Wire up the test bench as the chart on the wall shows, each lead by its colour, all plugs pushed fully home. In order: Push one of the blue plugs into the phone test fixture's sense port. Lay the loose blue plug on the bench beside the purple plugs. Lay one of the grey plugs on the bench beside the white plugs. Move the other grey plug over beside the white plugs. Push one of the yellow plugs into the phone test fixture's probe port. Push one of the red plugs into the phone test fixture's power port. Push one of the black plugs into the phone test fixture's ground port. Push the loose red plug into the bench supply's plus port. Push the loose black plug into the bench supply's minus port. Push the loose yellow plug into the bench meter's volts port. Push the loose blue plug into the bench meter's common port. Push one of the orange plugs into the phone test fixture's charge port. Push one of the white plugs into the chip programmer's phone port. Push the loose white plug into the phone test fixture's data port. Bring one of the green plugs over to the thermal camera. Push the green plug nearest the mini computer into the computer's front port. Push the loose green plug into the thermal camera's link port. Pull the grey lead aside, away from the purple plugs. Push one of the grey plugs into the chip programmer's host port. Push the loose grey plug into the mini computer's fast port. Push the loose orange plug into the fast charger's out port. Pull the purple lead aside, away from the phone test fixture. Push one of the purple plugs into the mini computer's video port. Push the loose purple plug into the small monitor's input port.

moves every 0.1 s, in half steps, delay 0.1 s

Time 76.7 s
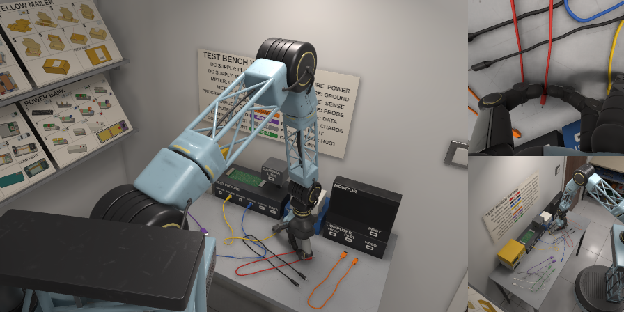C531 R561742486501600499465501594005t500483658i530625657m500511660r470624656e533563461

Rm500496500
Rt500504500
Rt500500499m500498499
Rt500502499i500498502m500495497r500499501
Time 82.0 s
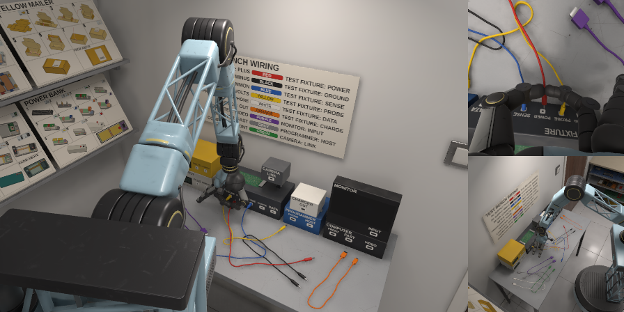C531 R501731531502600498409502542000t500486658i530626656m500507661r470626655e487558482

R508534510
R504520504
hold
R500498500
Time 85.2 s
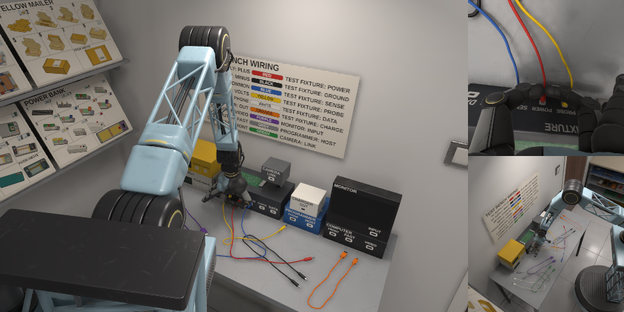C531 R505735540509598515409502542000t500486659i530626656m500507661r470624657e484561484

hold
R502500506r500502498
R504500510
R506498512
R506498514r500501500
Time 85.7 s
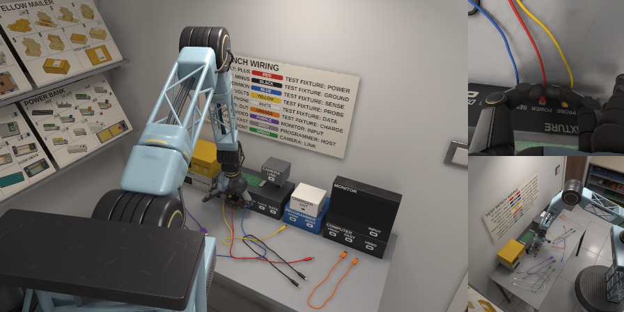C531 R505735541509599515409502542000t500485659i530626656m500507660r470626655e484561484

R508496514
R508496516
R508494516
R506494512
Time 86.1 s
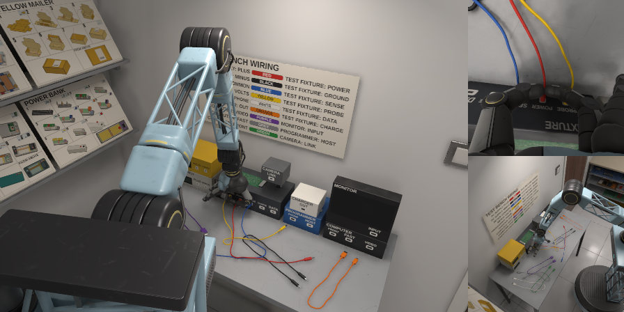C531 R506735542509599515409502542000t500485659i530626656m500507661r470626655e485562484

hold
hold
hold
R502498504
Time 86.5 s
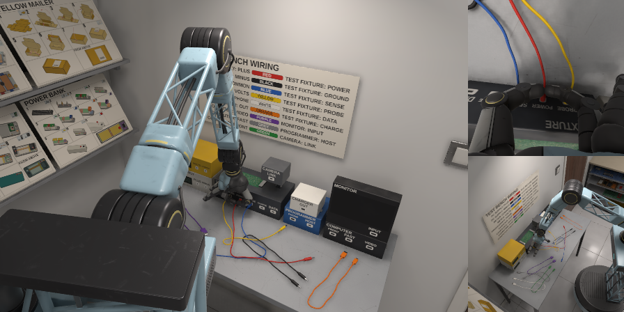C531 R506735542509599515409502542000t500485659i530626656m500507661r470626655e485562484

R498500498
hold
hold
hold
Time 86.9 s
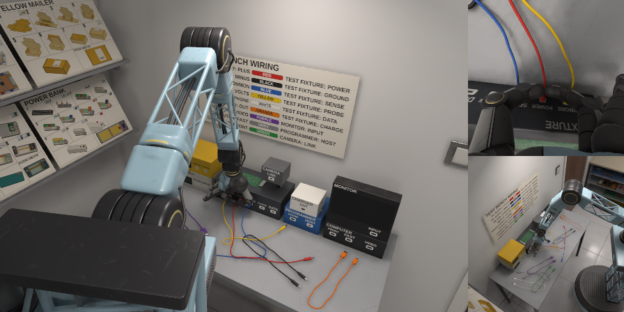C531 R506735542509598515409502542000t500485659i530626656m500507661r470626655e485562484

hold
hold
hold
hold
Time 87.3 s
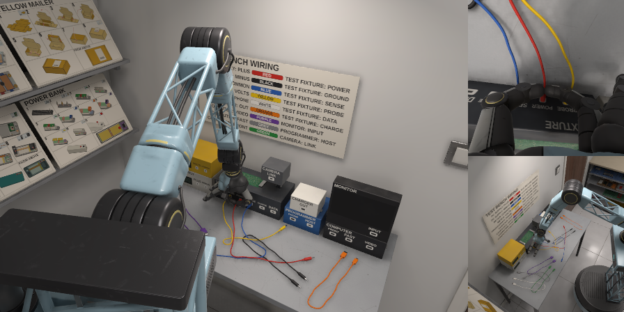C531 R506735542509598515409502542000t500485659i530626656m500507661r470626655e485562484

Rt500501498i500499501m500506499r500498501
Rt500497498m500511499
Rt500492499m500516499r500499501
Rt500488500
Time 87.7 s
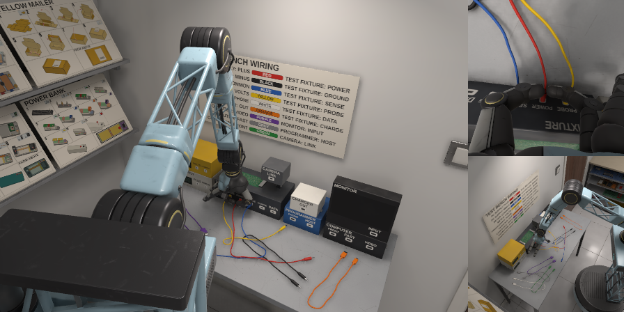C531 R506735542509598515409502542010t500483657i530625657m500516659r470624657e484561484

R500500498t500492500m500506500
Rt500496500m500501501
hold
hold
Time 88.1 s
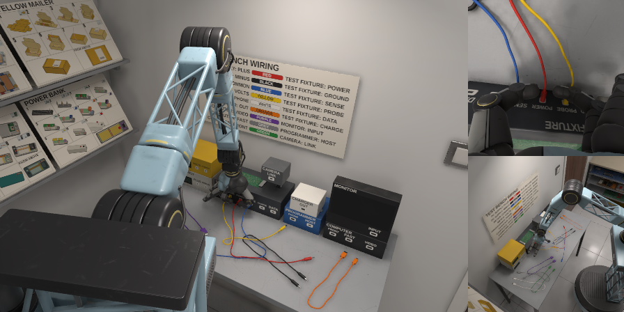C531 R506735542509598515409502542023t500476657i530625657m500522660r470625657e484561484

Rt500501500
hold
R498500498
R498500496
R498496496
R498490496
R496472492
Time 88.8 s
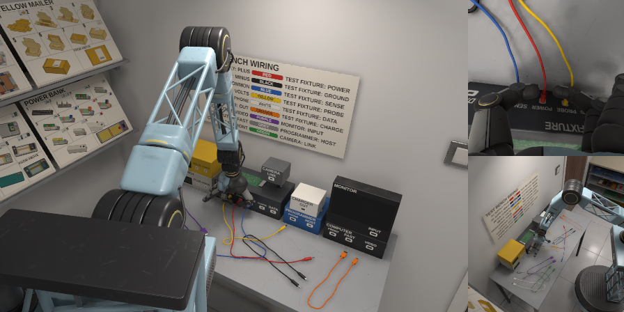C531 R505734541509598515409502542022t500476657i530625657m500522660r470625657e484560484

R490448482
R501432460498514500500
R522436427496538502500
R547456405496560504500
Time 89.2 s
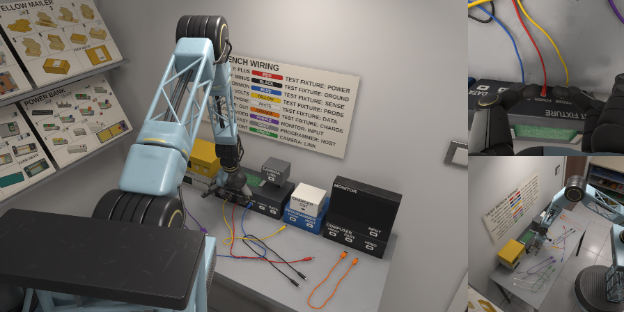C531 R505724535510598514412502548022t500476657i530625657m500522660r470625657e482549478

R563480396496570506500
R573496394496576506500
R575502396496578508500
R573502396496576508500
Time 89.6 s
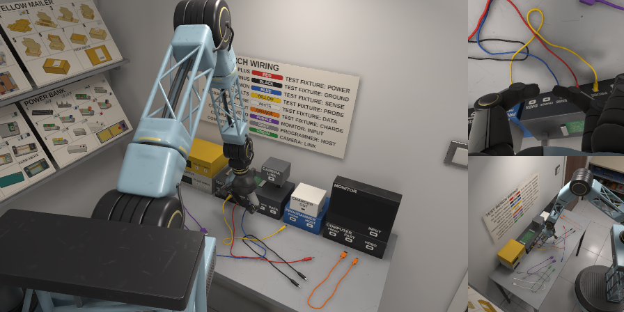C531 R518720514511599507446500584022t500476657i530625657m500522660r470625657e487543473

R573500394496576508500e547492479
R573500394498576506500
R573500394500576506500
R575500394500576508500
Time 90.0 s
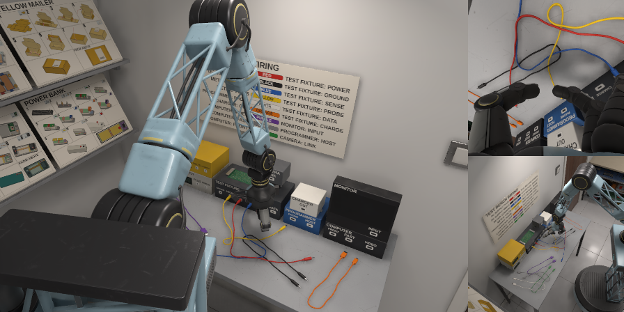C531 R533720493508600500498500600022t500476657i530625657m500522660r470625657e499541467

R575500394502576508500
R573500392502576506500
R573500392504576506500
R566510408504568506500
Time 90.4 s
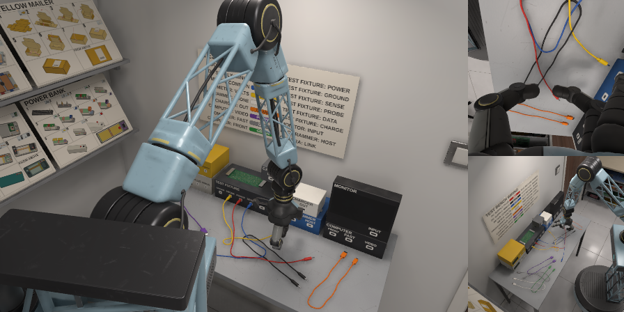C531 R548720471503600498551500586022t500476657i530625657m500522660r470625657e518539455

R562524438504554504500
R545534473502534502500
R526534499500516500500
R512526508
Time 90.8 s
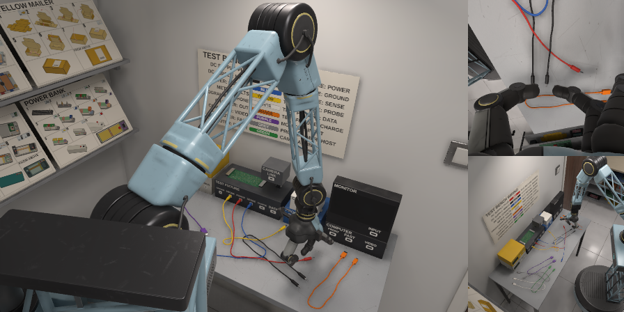C531 R559725460500600500577500564022t500476657i530625657m500522660r470625657e530544450

hold
hold
hold
hold
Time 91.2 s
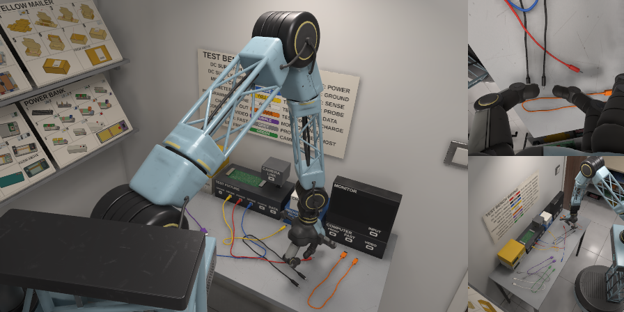C531 R560727461500600500577500563022t500476657i530625657m500522660r470625657e530546451

hold
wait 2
R496524504
R494550506500498500500
R492568506
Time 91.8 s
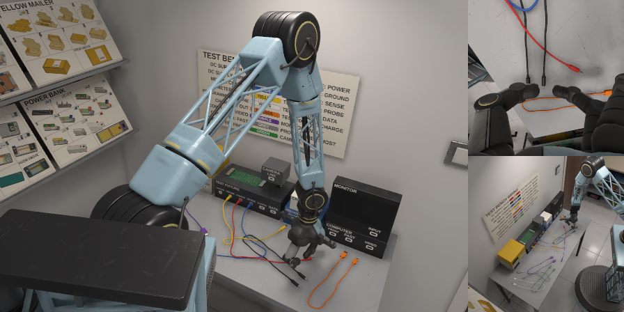C531 R559732462500600500577500564022t500476657i530625657m500522660r470625657e533550453

R496564506500496500500
R496548502
R498530500
R500516500
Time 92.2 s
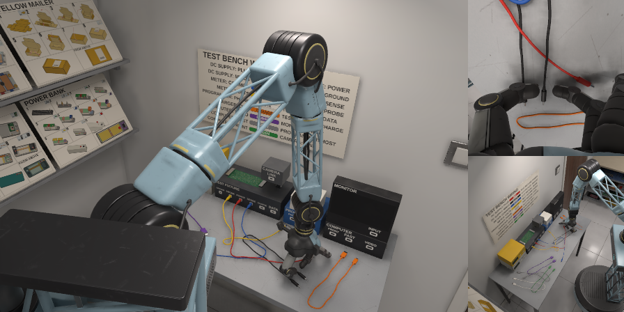C531 R558742463500600499576500565022t500476657i530625657m500522660r470625657e538559454

R500510500
hold
Rt500500501
hold
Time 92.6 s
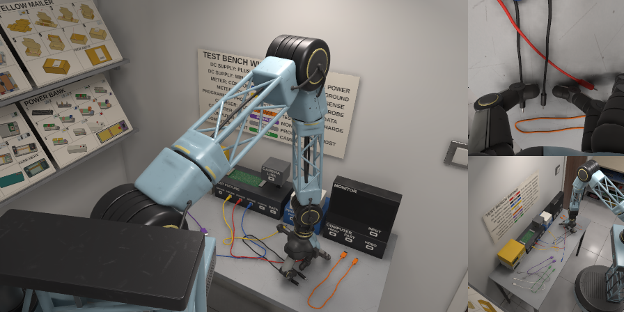C531 R558743463500600500576500565022t500477657i530625657m500521659r470625657e539560454

hold
Rt500499501
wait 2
R500504498t500503501m500497501
R502502496t500504501m500496501
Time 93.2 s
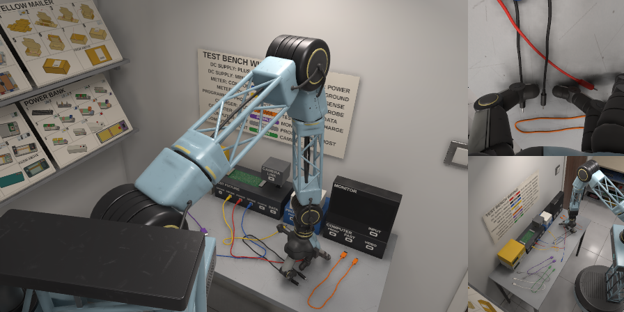C531 R558743463500600500576500565020t500477657i530625657m500520660r470625657e539560454

hold
R502502498t500504500m500495500
Rt500503500m500495500
Rt500503500m500495500
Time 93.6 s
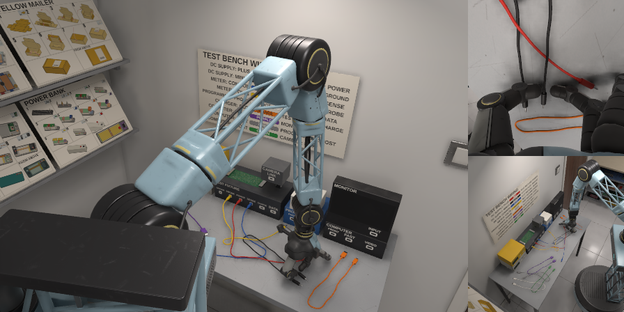C531 R558743462500600500576500565010t500481658i530625657m500515660r470625657e539559454

Rt500503500m500495500
Rt500504500m500495500
Rt500504500m500495500
Rt500504500m500495500
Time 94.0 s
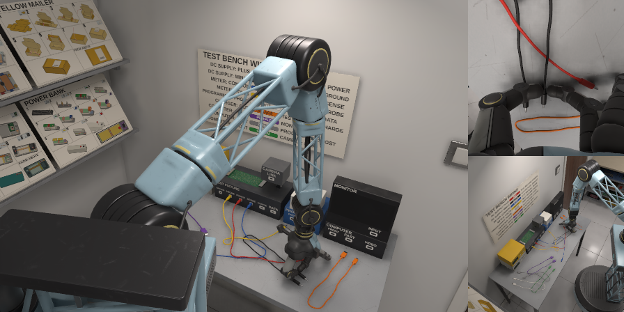C531 R558743462500600500576500565003t500484658i530625657m500510660r470625657e539559454

Rt500504500m500495500
Rt500501500m500499500
Rt500503499i500496503m500495498r500497503
R500502500t500503498i500493506m500495497r500494505
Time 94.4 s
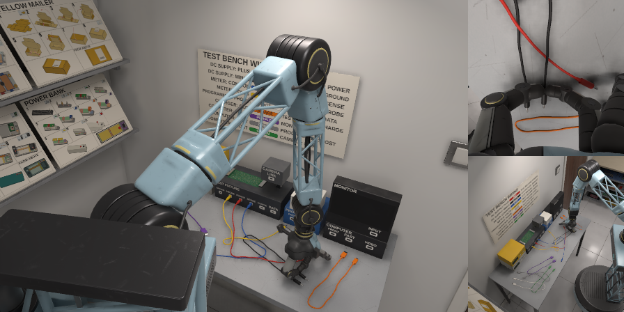C531 R559743462500600500576500565000t500485658i530622659m500508660r470624658e539559454

R500496500i500493506r500493506
R500486500i500492506r500494505
R500474500i500492506r500494505
R500468500
